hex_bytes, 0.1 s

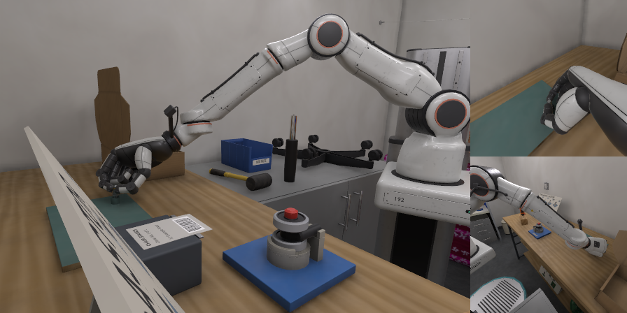R -298 252 698, -23 71 -66, -95 -2 31, 0, tips 24 51 154, 26 77 156, 9 62 98, -14 57 88, -30 57 79. Base. Camera 291, 1 21 98, 100 -3 0

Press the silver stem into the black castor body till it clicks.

800800800800800800FFA8008008008008008007FF8017ED8008007EC7F580B7EC800800800
